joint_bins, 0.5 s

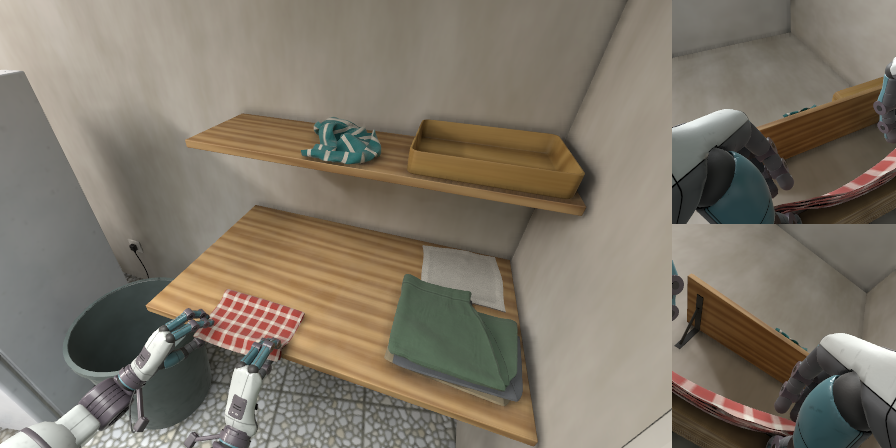R joints 34 35 -67 96 85 72 -59, 630 -102 794, 97 -2 -25, 24 -1 97, 26, tips 22 35 153, 30 82 155, 6 82 154. L joints 8 5 -6 94 -26 36 32, 633 90 796, 89 -39 -25, -22 11 -97, 27, tips 21 -35 153, 30 -81 154, 6 -82 154. Torso joints 502. Base. Camera 246 -393 1504, 78 26 -57, 33 -94 2

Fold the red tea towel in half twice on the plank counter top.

129 128 126 125 128 130 130 9 129 137 126 128 120 127 128 124 128 128 128 129 126 128 130 127 33 128 125 129 128 133 128 128 133 128 128 128 128 128
